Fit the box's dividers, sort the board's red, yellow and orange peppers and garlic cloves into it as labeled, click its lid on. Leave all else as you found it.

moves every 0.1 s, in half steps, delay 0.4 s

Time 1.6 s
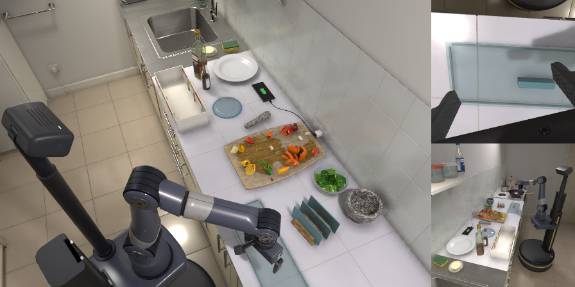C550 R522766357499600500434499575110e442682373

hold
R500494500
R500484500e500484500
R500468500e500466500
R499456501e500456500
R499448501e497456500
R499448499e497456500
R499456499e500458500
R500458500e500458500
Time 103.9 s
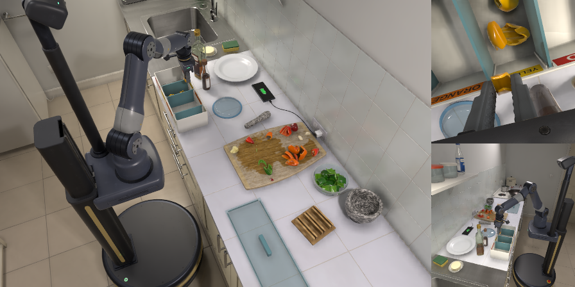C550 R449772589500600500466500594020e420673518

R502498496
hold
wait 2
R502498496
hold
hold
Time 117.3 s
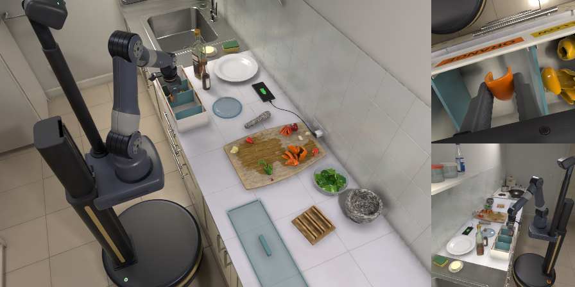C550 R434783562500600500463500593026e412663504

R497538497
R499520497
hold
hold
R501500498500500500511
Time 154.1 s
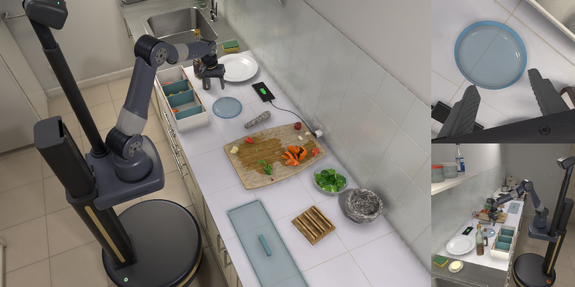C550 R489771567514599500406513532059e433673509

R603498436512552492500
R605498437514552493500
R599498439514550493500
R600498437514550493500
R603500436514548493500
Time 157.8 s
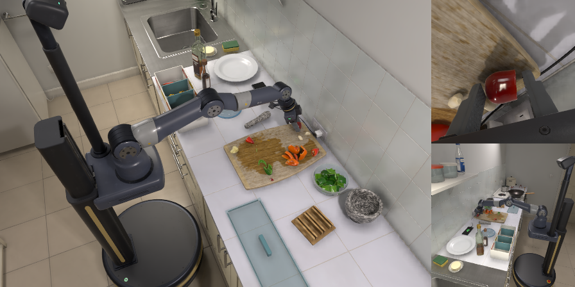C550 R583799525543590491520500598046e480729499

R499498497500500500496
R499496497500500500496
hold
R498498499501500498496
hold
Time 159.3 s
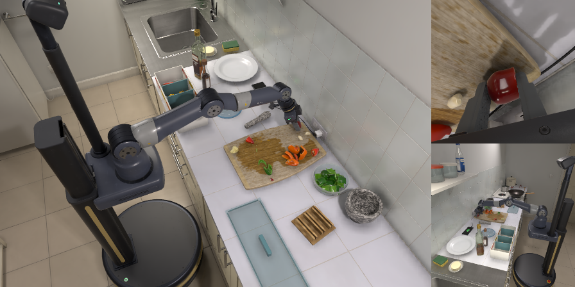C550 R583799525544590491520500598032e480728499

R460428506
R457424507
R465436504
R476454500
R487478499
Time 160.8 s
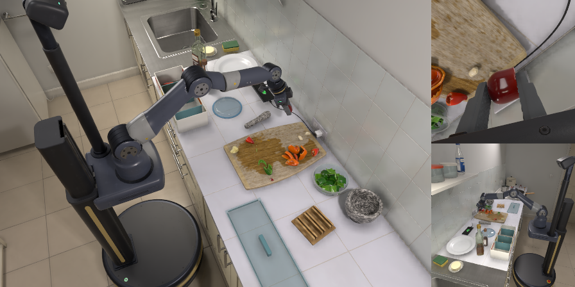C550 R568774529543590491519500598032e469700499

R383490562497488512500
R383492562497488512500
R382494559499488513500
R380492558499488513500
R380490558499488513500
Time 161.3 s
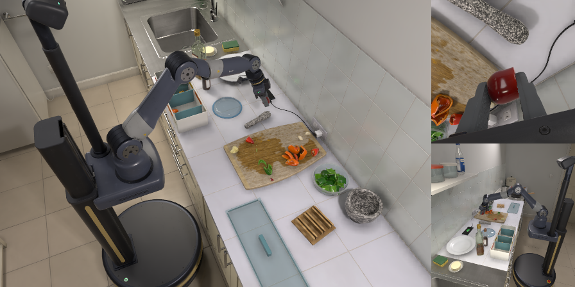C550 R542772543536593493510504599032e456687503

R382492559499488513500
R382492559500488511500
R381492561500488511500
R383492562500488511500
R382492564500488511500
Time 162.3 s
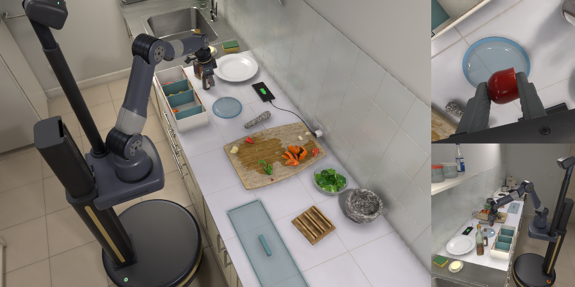C550 R479769577518598496486507599032e428674514

R402504588501486512500
R409512591503484512500
R423524584503486512500
R445548565503488508500
R469570541502492505500
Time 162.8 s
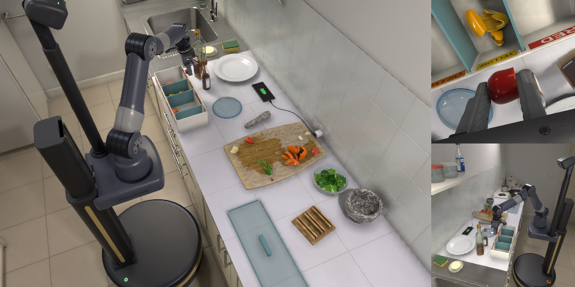C550 R450768599508600498473504596032e419678524

R487586520
R498590505
R503580499
R503566499
R503552499
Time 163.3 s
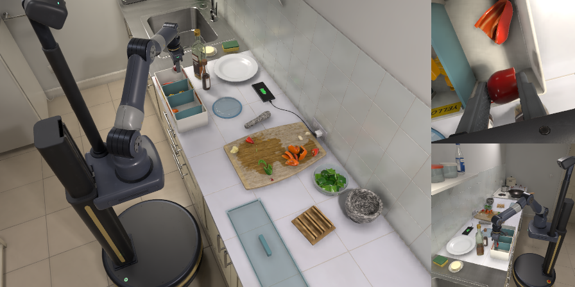C550 R434781617500600499463501593032e415692538

R501540498
R501522498
hold
hold
hold
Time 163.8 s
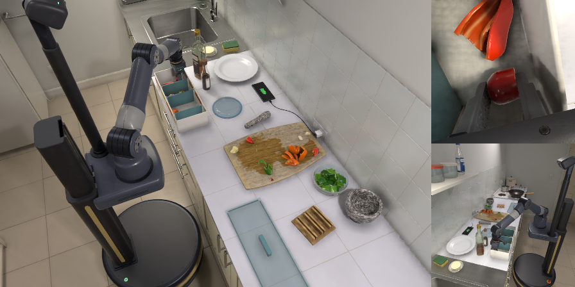C550 R435801618500600500463500593032e416702544

hold
hold
R500498496
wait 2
R501498498
hold
R501498498500500500511
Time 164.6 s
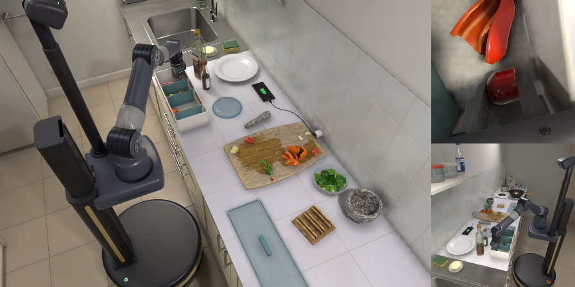C550 R435802617500600500463500593032e416703544

hold
R499498497
hold
R499494497
R499478497
R499460497
R499440497
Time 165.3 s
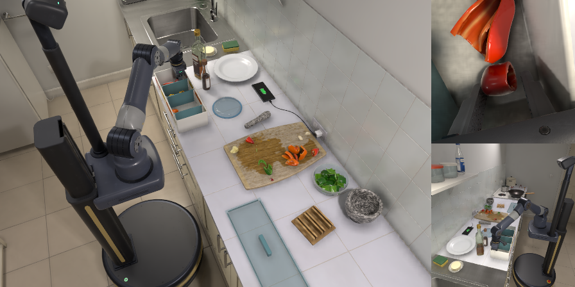C550 R435802617500600500463500593043e416703544

R499426497
R501410494
R505404489500500500526
R520416470500496500500
R536440448500490500500
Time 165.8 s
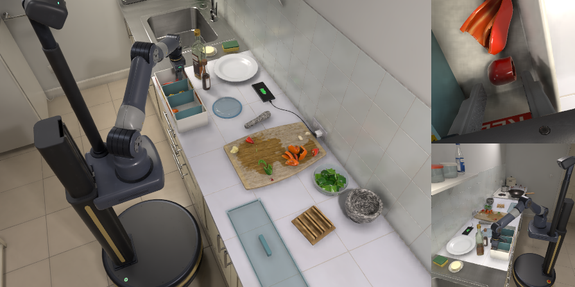C550 R435792617500600500463500593043e416699542

R554458423500484500500
R566474405500482500500
R571486398500484500500
R571492398498484499500
R571496398498484499500
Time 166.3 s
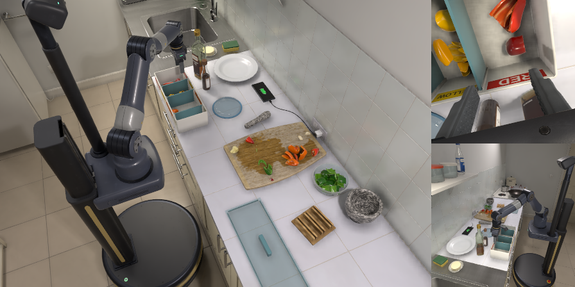C550 R441772610500600501458500591066e416687533

R574498397498484499500
R571500398500484500500
R572500396500484500500
R571498398498486499500
R573498399498486499500
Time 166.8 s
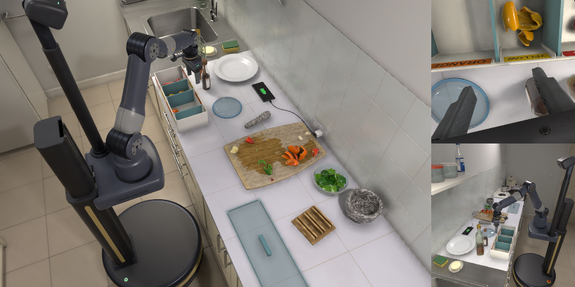C550 R460769583500600500444500583069e423673516

R574500397499484497500
R574500397499484497500
R571500398498484499500
R571500398498484499500
R572500396498484499500
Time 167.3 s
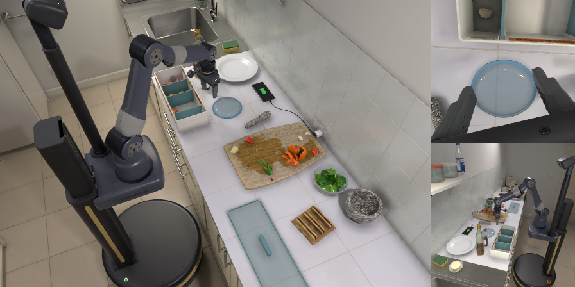C550 R480769555500600501433499574069e429668502

R572500396500484500500
R573502399500486500500
R571504400498486499500
R565506408498486499500
R557506420498486499500
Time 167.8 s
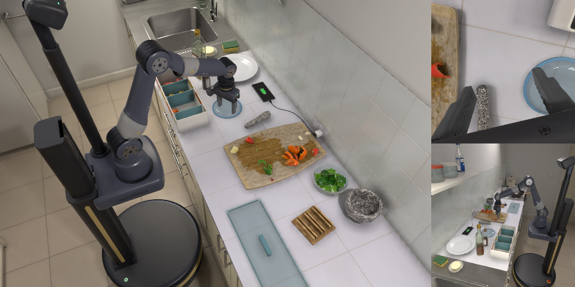C550 R500769528500600501422499563069e436666491

R542504440499490497500
R527502459499494497500
R513500480
hold
hold
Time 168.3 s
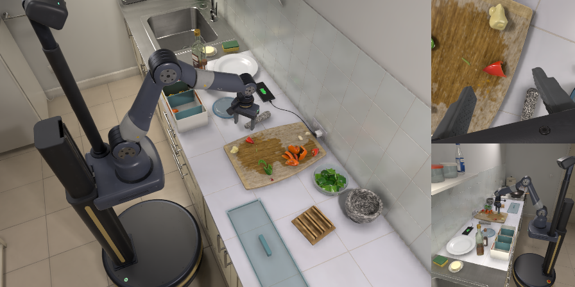C550 R518771504499600501414499552069e446670482

hold
hold
hold
R497498501
hold
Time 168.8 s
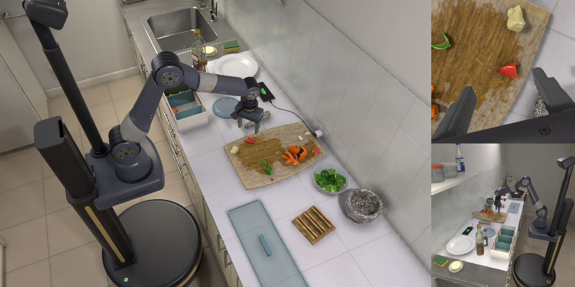C550 R521771500500600500414500550069e448671480

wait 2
R502516505500498500496
R506536511
R511558520500496500500
R512570523500496500496
R510574517
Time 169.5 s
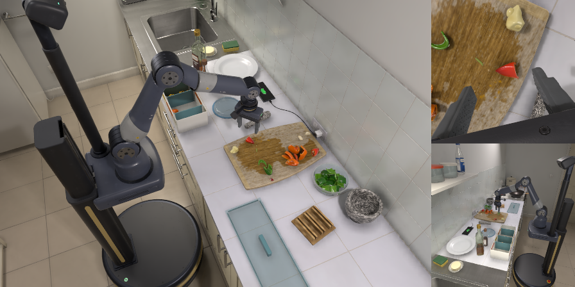C550 R520772500500600500414500550069e448671480

R505568509500500500496
R501556503
R498544499501500498497
R498534499
R498528499
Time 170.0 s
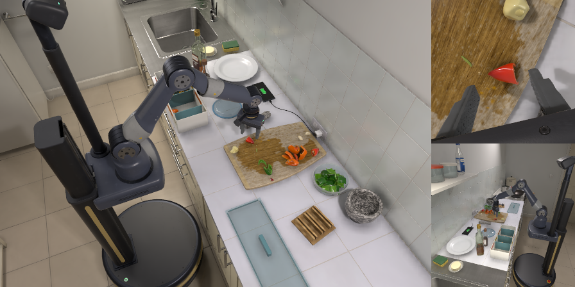C550 R523791506500600500412500548057e458680485

R499516497
hold
hold
R498498499502500501496
hold
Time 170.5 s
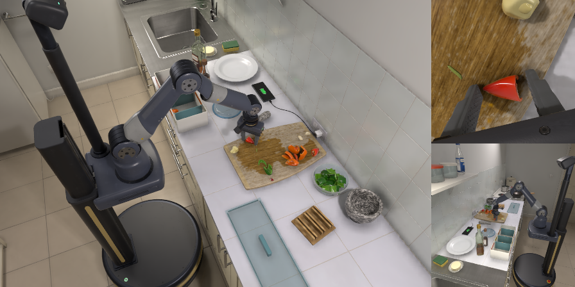C550 R523800506500600500412500548054e462684486

R498498499500500500496
hold
R498498499500500500496
hold
R498498499500500500496
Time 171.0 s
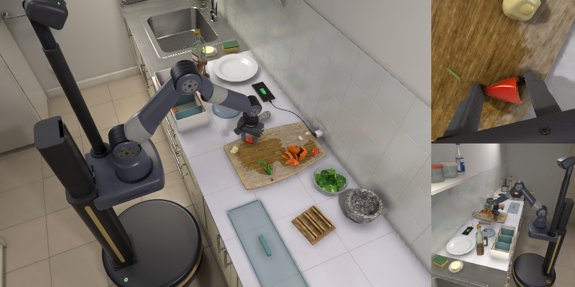C550 R523800506500600500412500548046e462684486

hold
R498496499
R499484497500500500496
R499466497
R499448497500500500496
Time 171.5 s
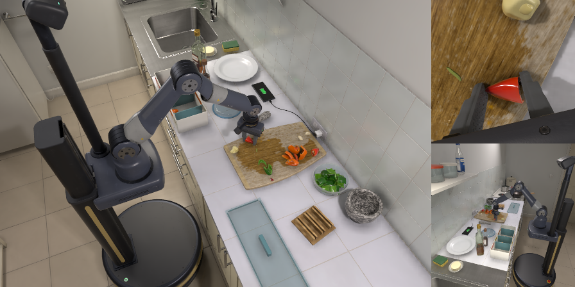C550 R523800506500600500412500548040e462684486

R498434499
R496424498
R496422498
R498436499
R499454497
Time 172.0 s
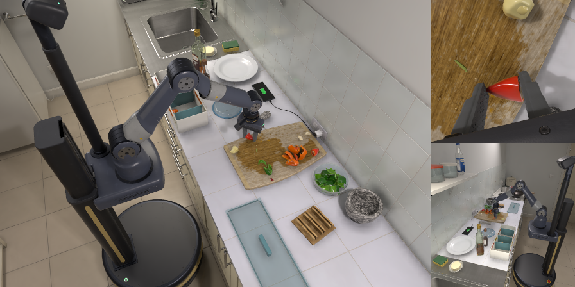C550 R523792506500600500412500548038e459681485

R499476497
hold
hold
hold
R498498499
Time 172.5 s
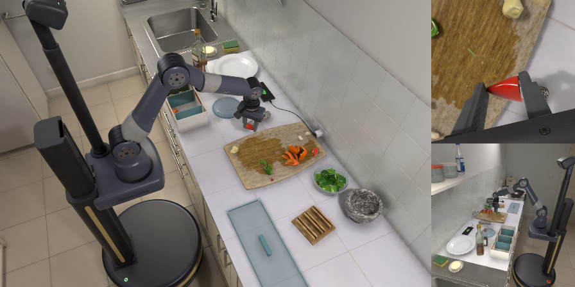C550 R523775505500600500412500548038e453675483

R490498507501498498500
R479496523501494498500
R458494545500488500500
R440494565500484500500
R427492581500480500500
R416492592500478500500
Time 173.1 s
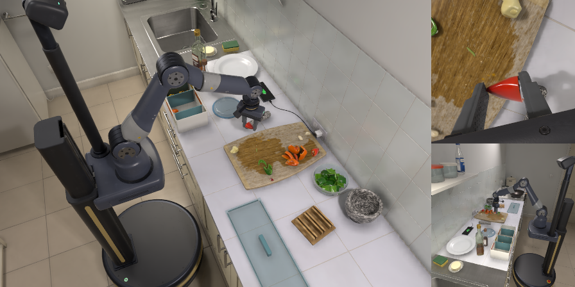C550 R521775508500600500411500546038e451673484

R414490595502476501500
R413490597502476501500
R413492597502476501500
R412492599500476500500
R414492595499478502500
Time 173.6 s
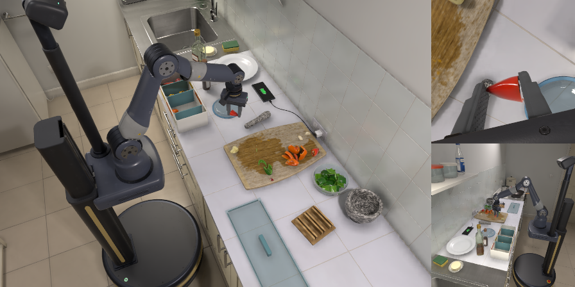C550 R502773530500600500404500529038e440669492

R414492595501476503500
R413492597502476501500
R413492597502476501500
R414492595502476501500
R414494595502476501500
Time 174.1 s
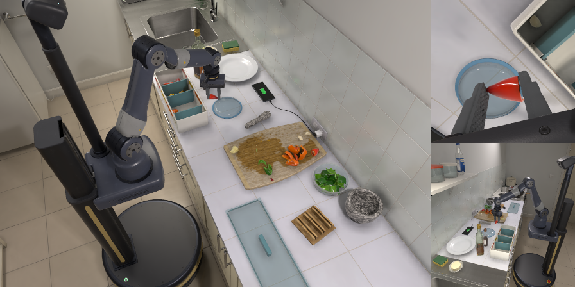C550 R481772555500600499400500509038e431668500

R414494595502476501500
R413498597500474500500
R417502594500474500500
R421510590502474501500
R435530572502478501500
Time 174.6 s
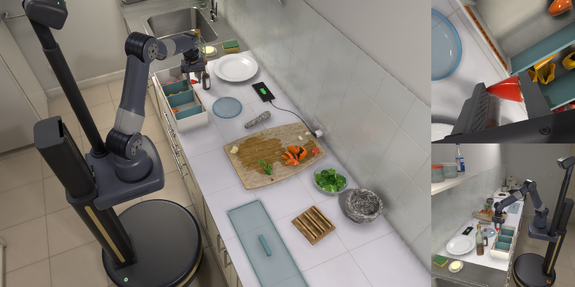C550 R457770582500600500401500486038e423671513

R455556548502486501500
R477578527502492501500
R495588507
R500586496
R501576492
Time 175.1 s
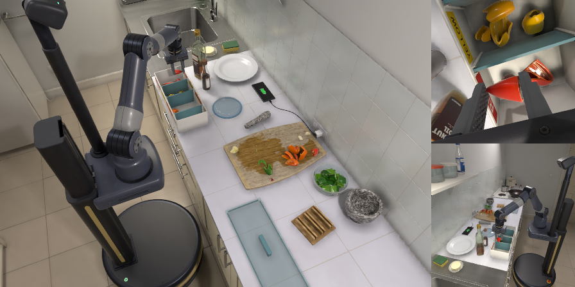C550 R437775605500600500407500464038e415681528

R503558493
R503546493
R502532496
hold
hold
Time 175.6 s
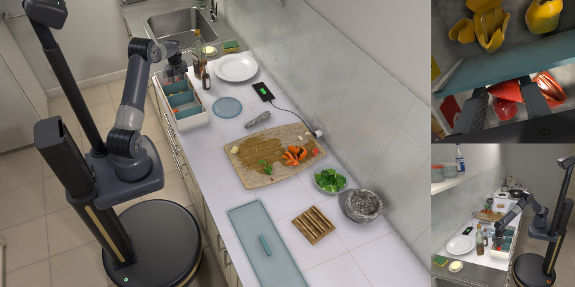C550 R435798606500600500407500462038e416692537

R499496497
hold
R499498497500500500511
hold
hold
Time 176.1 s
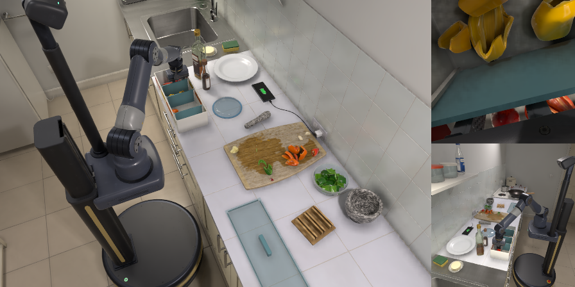C550 R435803606500600500407500462038e417694539

hold
hold
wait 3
R501488498
R501470498
R499448497
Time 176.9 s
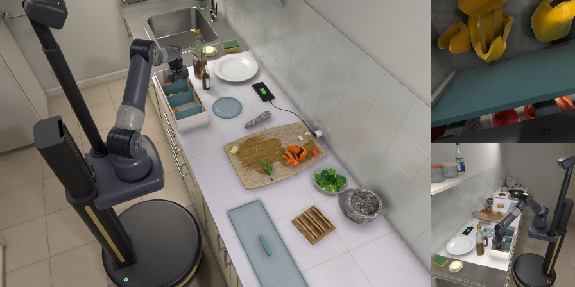C550 R435803606500600500407500462049e417694539

R499432497
R500416496
R501404494
R509406480500504500506
R525422459500508500500
R543446432500514500500
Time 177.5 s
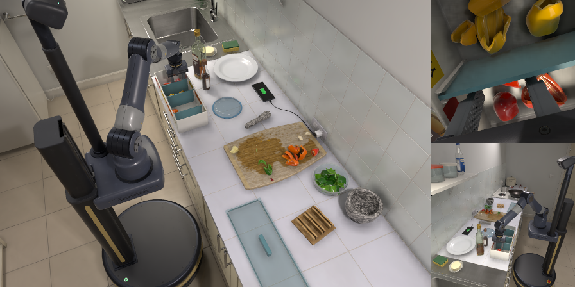C550 R435793606500600500407500462049e416689535

R557466411500518500500
R566478396500520500500
R569486393498520499500
R570492391498520499500
R569496393500520500500
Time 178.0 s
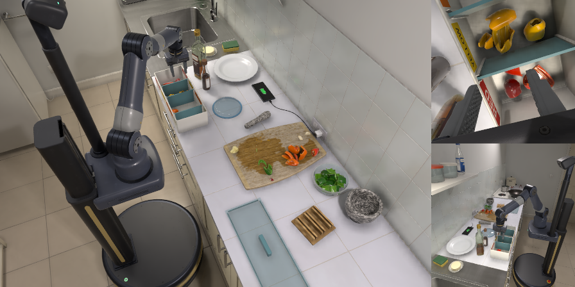C550 R441772598500600501405500468055e416677524

R569498393500518500500
R569498393498518499500
R569498393498518499500
R568500392498516499500
R568500390498518499500
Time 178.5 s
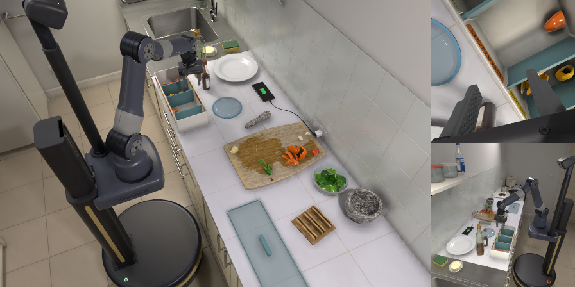C550 R459768570500600501401500486055e421666506

R569500393500518500500
R571500394500518500500
R569500393498518499500
R569500393498518499500
R570500391498518499500
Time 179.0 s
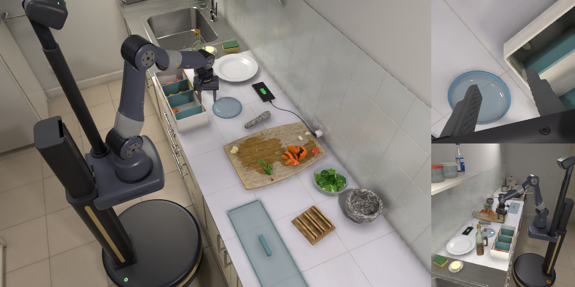C550 R480768538500600500400500505055e427662490

R569500393498518499500
R569500395498516499500
R569500393498516499500
R572502392498518499500
R571502394499520497500
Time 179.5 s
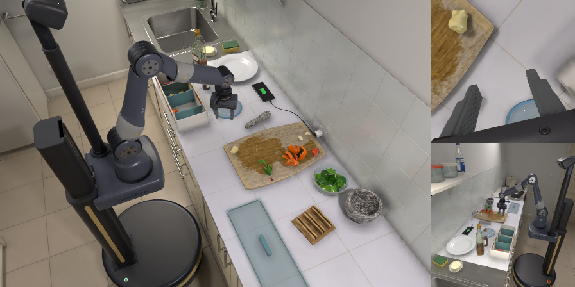C550 R499768509499600501402499521055e434663480

R569502395499520497500
R569502393500518500500
R569504395500516500500
R567506398498516499500
R560506409498516499500
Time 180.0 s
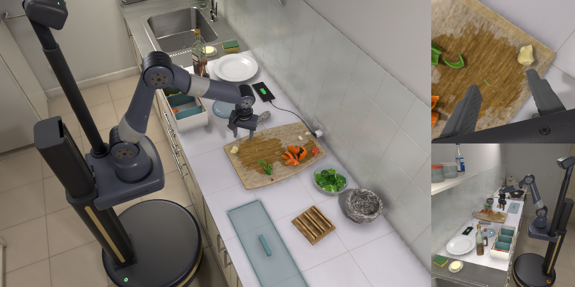C550 R516769484500600500407500536055e443666472

R548506425498514499500
R533504445498510499500
R518502469499506497500
hold
R500498500500502500500
